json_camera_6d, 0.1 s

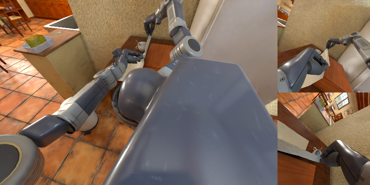R 74 -407 712, 8 33 94, -88 -41 22, 0, tips 14 39 126, 19 54 126, 2 49 126, -12 47 122, -28 48 109. L 9 -185 529, 85 -18 49, 41 81 -41, 0, tips 13 -42 124, 22 -50 126, 4 -52 126, -13 -47 122, -27 -49 110. Camera 473, 0 -64 -76
{"right": {"position": [0.074, -0.407, 0.712], "rotation": [-0.459, 0.850, -0.260, -0.885, -0.412, 0.218], "gripper": 0.000, "thumb": [0.014, 0.039, 0.126], "index": [0.019, 0.054, 0.126], "middle": [0.002, 0.049, 0.126], "ring": [-0.012, 0.047, 0.122], "little": [-0.028, 0.048, 0.109]}, "left": {"position": [0.009, -0.185, 0.529], "rotation": [0.327, -0.552, -0.767, 0.408, 0.814, -0.413], "gripper": 0.000, "thumb": [0.013, -0.042, 0.124], "index": [0.022, -0.050, 0.126], "middle": [0.004, -0.052, 0.126], "ring": [-0.013, -0.047, 0.122], "little": [-0.027, -0.049, 0.110]}}

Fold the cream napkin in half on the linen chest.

{"right": {"position": [0.084, -0.396, 0.724], "rotation": [-0.465, 0.846, -0.261, -0.882, -0.419, 0.214], "gripper": 0.000, "thumb": [0.019, 0.073, 0.110], "index": [0.020, 0.036, 0.118], "middle": [0.005, 0.038, 0.120], "ring": [-0.012, 0.048, 0.122], "little": [-0.028, 0.048, 0.109]}, "left": {"position": [0.018, -0.173, 0.538], "rotation": [0.321, -0.558, -0.765, 0.372, 0.818, -0.440], "gripper": 0.000, "thumb": [0.019, -0.071, 0.110], "index": [0.019, -0.033, 0.118], "middle": [0.005, -0.042, 0.121], "ring": [-0.013, -0.048, 0.122], "little": [-0.027, -0.049, 0.110]}}
